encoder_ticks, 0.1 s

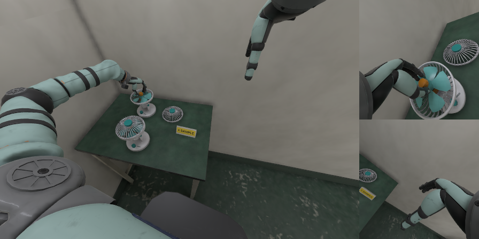R joints 142 50 -89 107 -108 97 -124, 404 -2 468, 0 0 -100, 100 0 0, 81, tips 13 -10 103, 18 89 104, 3 90 105. L joints 50 80 -50 76 113 -54 -3, 558 468 150, -1 1 -100, -95 32 1, 29, tips 13 -18 104, 18 -59 105, 3 -59 105. Torso joints 272. Base. Camera 116 33 595, 58 26 -77, 38 -93 -3
3660,2614,1037,3260,819,3153,642,81,13,-10,103,18,89,104,3,90,105,2619,2957,1476,2908,3336,1438,2013,29,13,-18,104,18,-59,105,3,-59,105,272,0,0,2048

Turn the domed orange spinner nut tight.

3659,2613,1036,3258,819,3152,641,81,13,-10,103,18,89,104,3,90,105,2664,2990,1385,3017,3045,1466,2535,30,13,-17,104,18,-59,105,4,-60,105,271,0,0,2048
